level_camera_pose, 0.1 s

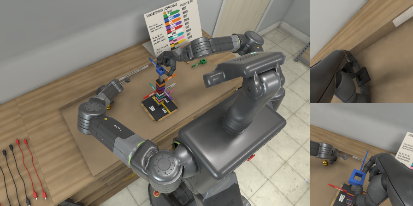R 40 698 613, -36 90 -25, -58 0 82, 16, tips 17 25 107, 17 67 108, 6 45 63, -10 42 56, -22 42 51. L -277 991 654, -10 99 -10, 72 0 -69, 27, tips 16 -18 107, 16 -76 108, 6 -44 74, -10 -40 66, -22 -39 59. Base. Camera 1004, 1 85 53, 100 -1 0
R510674403464590475442500582016t500500500i500500500m500500500r500500500l500500500 L431748413490599490572500431027t500500500i500500500m500500500r500500500l500500500 B500500500

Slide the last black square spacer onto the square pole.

R510677403464590475442499582001t501511495i502487494m500499501 Lt501499500
